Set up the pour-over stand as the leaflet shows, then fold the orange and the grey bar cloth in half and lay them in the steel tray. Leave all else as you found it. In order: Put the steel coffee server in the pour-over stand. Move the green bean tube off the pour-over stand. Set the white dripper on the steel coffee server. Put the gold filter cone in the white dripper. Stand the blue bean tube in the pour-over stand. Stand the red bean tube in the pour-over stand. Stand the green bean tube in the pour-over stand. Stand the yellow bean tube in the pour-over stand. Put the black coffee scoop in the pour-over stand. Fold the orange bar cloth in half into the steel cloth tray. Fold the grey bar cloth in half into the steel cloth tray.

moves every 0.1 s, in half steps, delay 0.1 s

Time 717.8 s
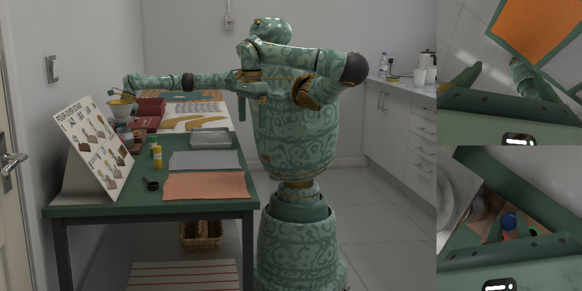C514 R390603723472590466423500564027e463560786 L524569586499600500456500590110e593528567

R502512499
R500514500
R500500500
hold
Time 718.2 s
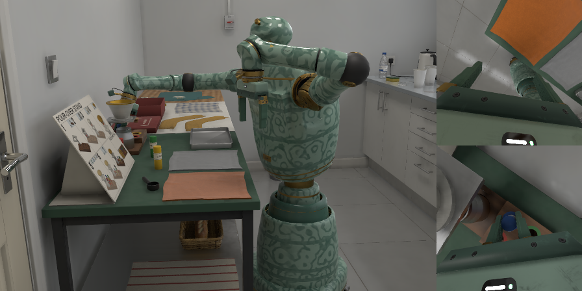C514 R390603723471590466423500564027e463560786 L524569586499600500456500590110e593528567

hold
hold
hold
hold
R500500500500500500513
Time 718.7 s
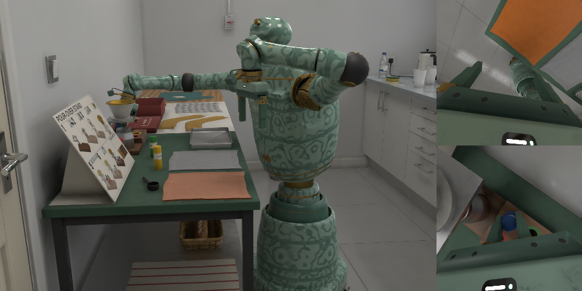C514 R390603723471590466423500564027e463560786 L524569586499600499456500590110e593528567

hold
R502500499
hold
R501496502
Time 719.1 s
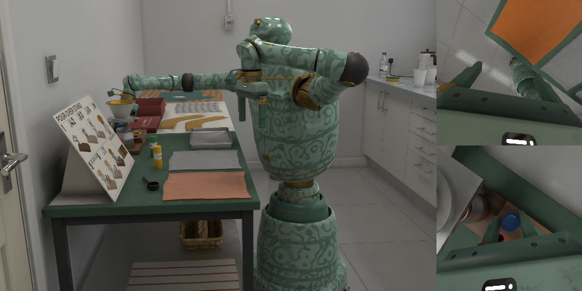C514 R390603723471590466423500564040e463561786 L524569586499600500456500590110e593528567

R504488505
R509476508
R519456513500502500500
R531440515500506497505
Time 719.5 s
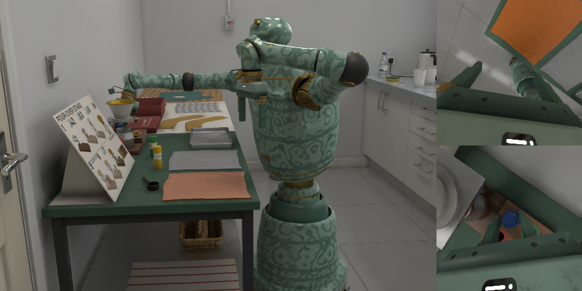C514 R391600724471590466424500564040e463560787 L524569586499600500456500590110e593528567

R553430508500516497500
R574432496502524496500
R586438479504532495500
R587444463504536495500
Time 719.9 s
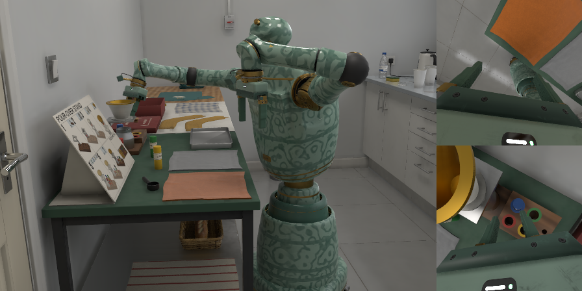C514 R403586725468590471433500574045e467554793 L524569586499600500456500590110e593528567

R582454442502536496500
R573462424502536496500
R560474409502536496500
R546484397500538497500
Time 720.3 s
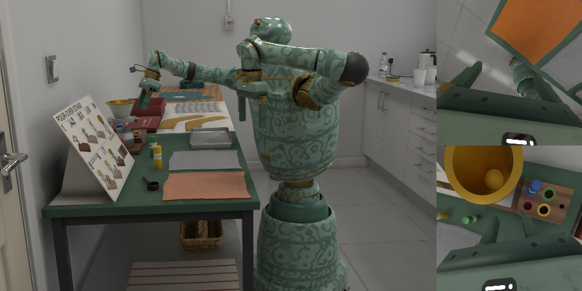C514 R419577712464591481454500589045e465548789 L524569586499600499456500590110e593528567

R530494389502538499500
R516502389501538502500
R496512394500536503500
R478520402500536503500
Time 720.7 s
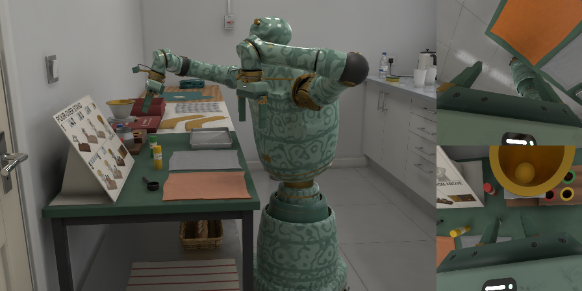C514 R423577687460591494484499599045e456538761 L524569586499600499456500590110e593528567

R453534416500536503500
R435544431499536506500
R431556454498528507500
R443558473498516504500
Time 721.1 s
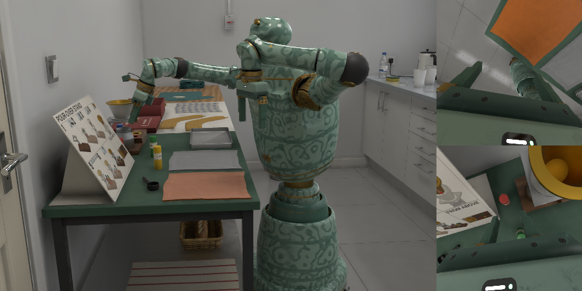C514 R413584673458591504507499600045e455539743 L524569586499600499456500590110e593528567

R458550491497508502500
R476536501
R490518503
R497506502
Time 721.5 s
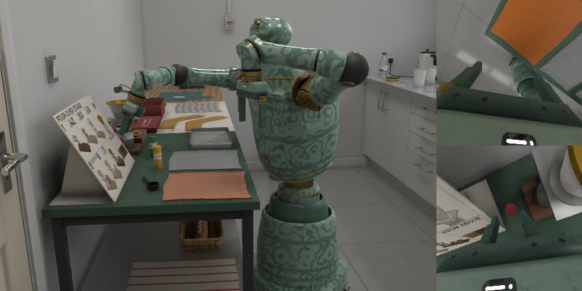C514 R406593670457590505512500599045e455546735 L524569586499600499456500590110e593528567

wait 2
R501500502
hold
R495508504
R486522508501500502500
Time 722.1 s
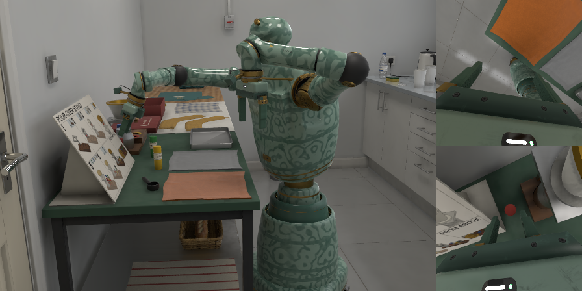C514 R406594670457590505512500599045e455547736 L524569586499600500456500590110e593528567

R480536510
R479546508501498502500
R480540507
R485530503
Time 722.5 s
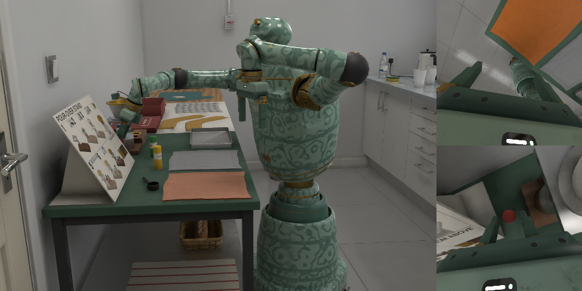C514 R402601672456590505512500599045e455551736 L524569586499600500456500590110e593528567

R491516502
R498506501500500500500
hold
R501498502500500500470
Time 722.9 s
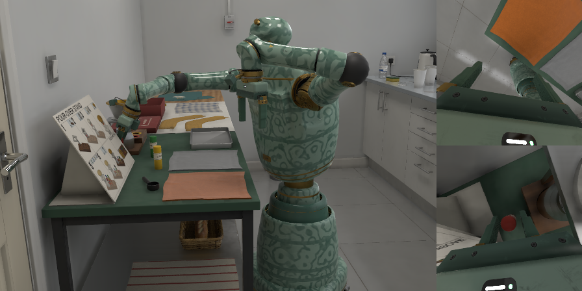C514 R400605672456590505511499599045e455554735 L524569586499600500456500590110e593528567

hold
hold
hold
hold
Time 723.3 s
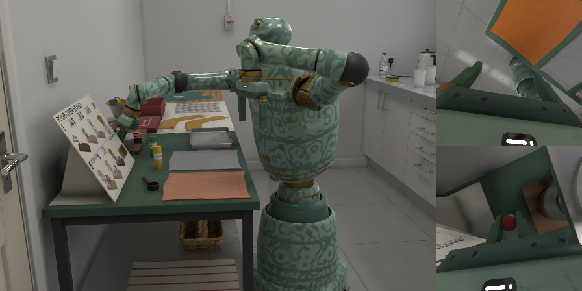C514 R400605672456590505511499599027e455554735 L524569586499600500456500590110e593528567

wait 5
R501482502
R506460501
R529436496500494500500e500458510
R557424493499488498500
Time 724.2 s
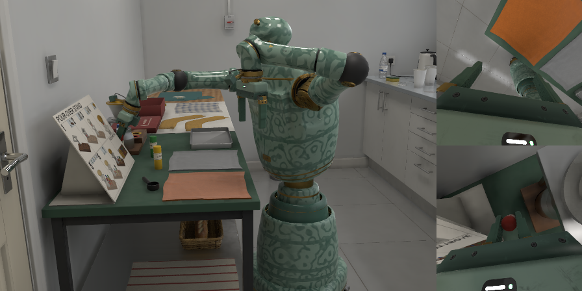C514 R401600672456590505511500599027e455552736 L524569586499600500456500590110e593528567

R574418500500484497500
R579422514500482497500
R574430543500480497500
R565442571500480497500
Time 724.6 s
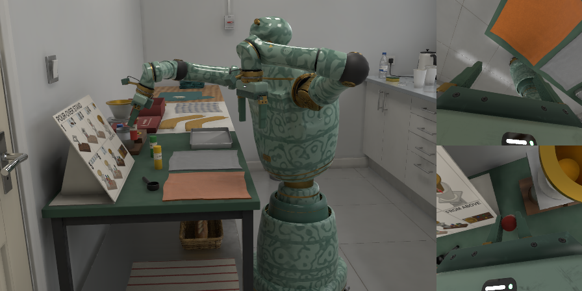C514 R416584673456590499498500600027e455541743 L524569586499600500456500590110e593528567

R545458596500480497500
R528474609500480497500
R509492617500480497500
R494504621502480499500
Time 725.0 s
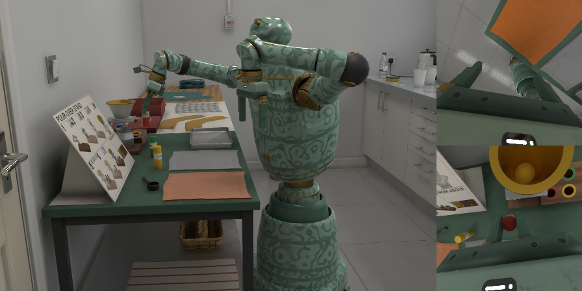C514 R424576693457590492483501599027e457538765 L524569586499600500456500590110e593528567

R478518618502480499500
R464526610500480500500
R447538596501480502500
R436548579501482502500
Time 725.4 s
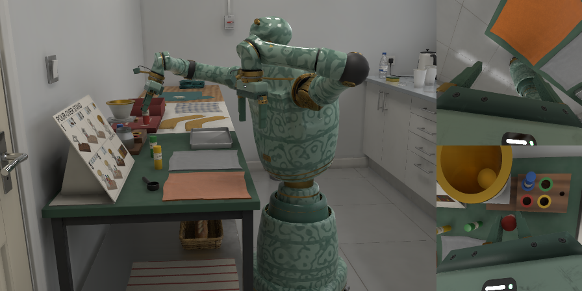C514 R418580717459590486469501595027e465546789 L524569586499600500456500590110e593528567

R439552549501486502500
R451548524500492503500
R468536506
R482524499
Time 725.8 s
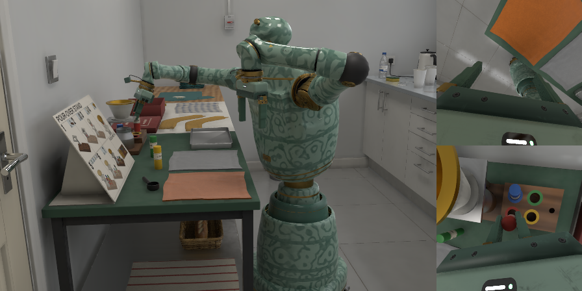C514 R406591726460590483461500592027e468552795 L524569586499600500456500590110e593528567

R492512496
hold
hold
hold
hold
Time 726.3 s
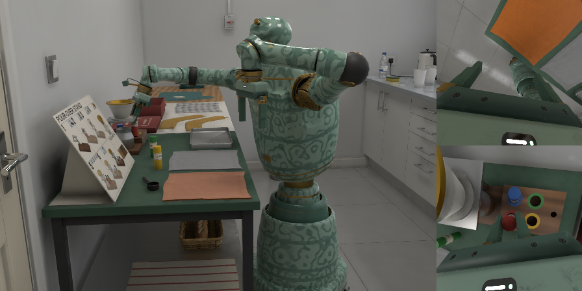C514 R404593725460590483461500592027e468554794 L524569586499600499456500590110e593528567

hold
R499498498
R498498497
R498502497
R500508500
R501510502
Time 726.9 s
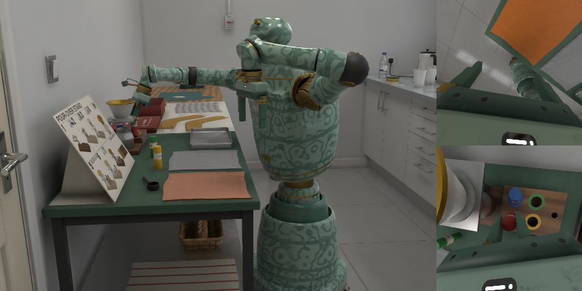C514 R404594725460590483461500592027e467554793 L524569586499600499456500590110e593528567

R501510502
R501510502
R501510502
R502510499
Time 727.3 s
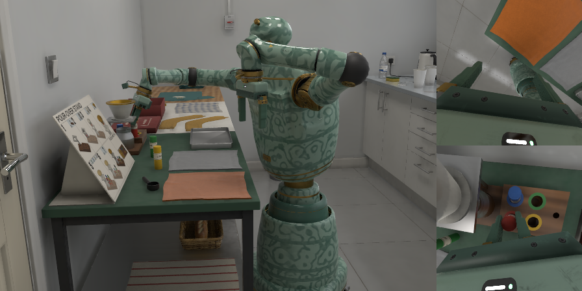C514 R404596725460590483461500592027e467555794 L524569586499600500456500590110e593528567

R502510499
R502510499
R501510502498498501500
R501510502
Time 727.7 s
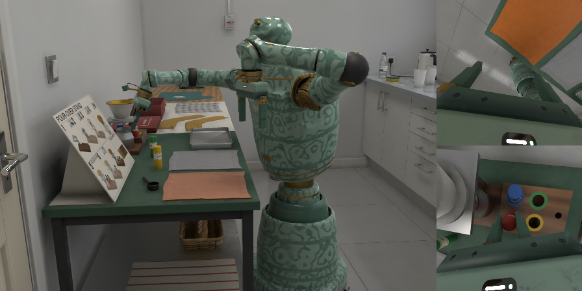C514 R404599725460590483461500592027e467555794 L524569586499600500456500590110e593528567

R501510502
R502510499
R502510499
R500510500
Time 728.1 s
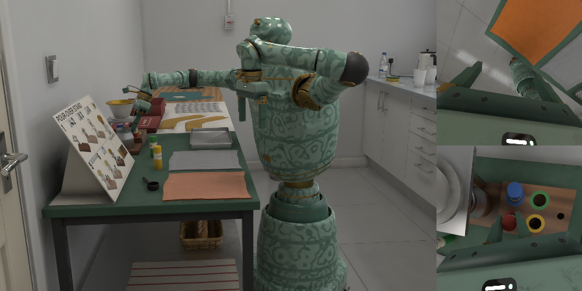C514 R404601725459590482460500592027e468556794 L524569586499600500456500590110e593528567

R501510502
R501510502
R503510500
hold
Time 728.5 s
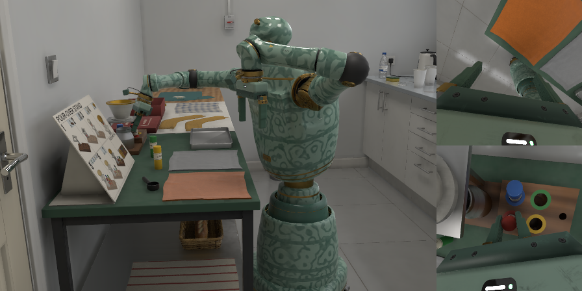C514 R404603725459589482460500592027e468557794 L524569586499600499456500590110e593528567

R500508500
R500500500
hold
hold
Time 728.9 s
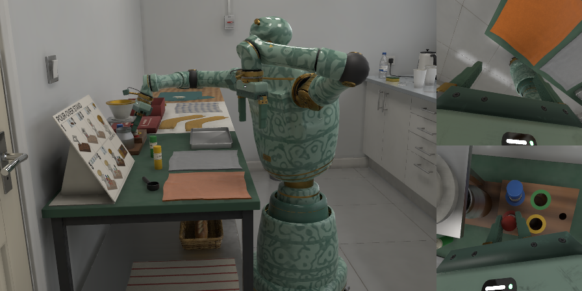C514 R404603725459590482460500592027e468557794 L524569586499600500456500590110e593528567

hold
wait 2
R500500500499500498513
hold
hold
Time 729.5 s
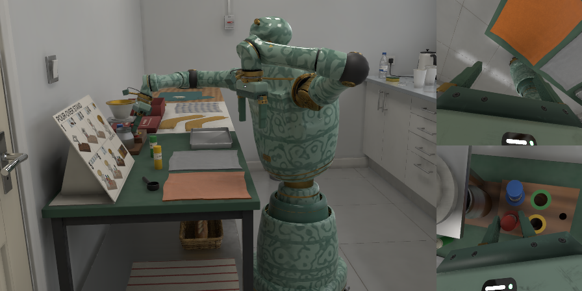C514 R404603725460590482460501592040e468557794 L524569586499600499456500590110e593528567

hold
R504492502
R510482503
R519464506
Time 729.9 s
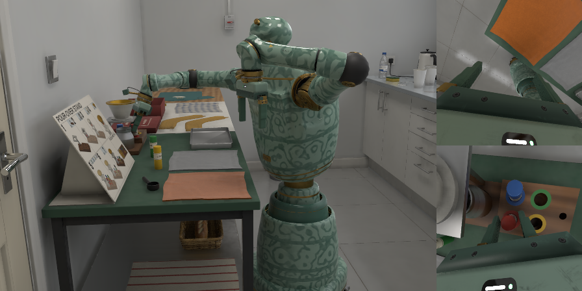C514 R404602725460590482460501592040e468557794 L524569586499600500456500590110e593528567

R529446506
R547438490500500500514
R567444463502498499500
R577454436502496499500
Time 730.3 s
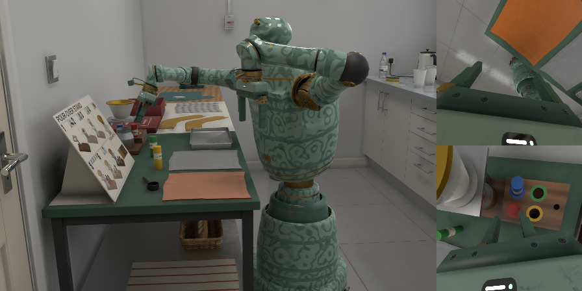C514 R412592724460590482460501592053e470554797 L524569586499600499456500590110e593528567

R577462416502496499500
R571470401502496499500
R565478393500496497500
R558488390499496498500
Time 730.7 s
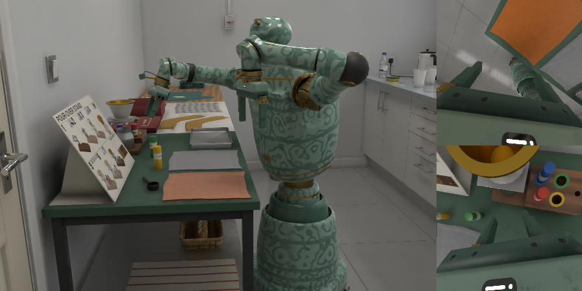C514 R427584706460590482458500591054e464549788 L524569586499600499456500590110e593528567

R556500390499496498500
R545518402500496500500
R525536422500496500500
R506546451
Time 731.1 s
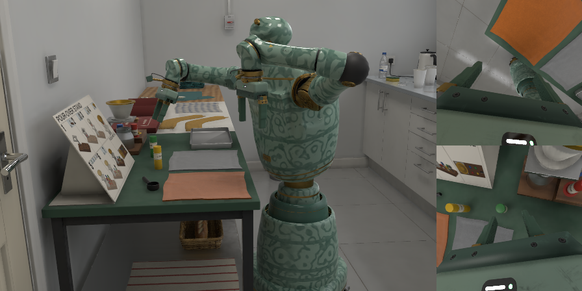C514 R437586685461590481455500589054e457546769 L524569586499600499456500590110e593528567

R494542475
R491528492
R494512499
hold
